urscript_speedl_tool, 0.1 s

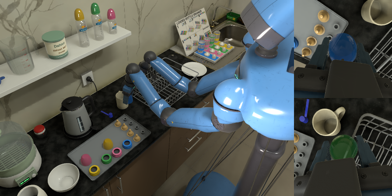R -94 976 1259, -47 88 9, 20 0 98, 56. L -124 980 1103, -18 98 7, 37 0 93, 56. Base. Camera 1152, -1 66 75, 100 1 0

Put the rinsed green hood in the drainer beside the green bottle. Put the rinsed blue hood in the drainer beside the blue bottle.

speedl(in_tool([0.000, 0.000, 0.000, 0.00, 0.00, 0.00]), a=5) # right
rq_move(137) # right
speedl(in_tool([0.000, 0.000, 0.000, 0.00, 0.00, 0.00]), a=5) # left
rq_move(136) # left
set_base([0.026, -0.209, -0.20])
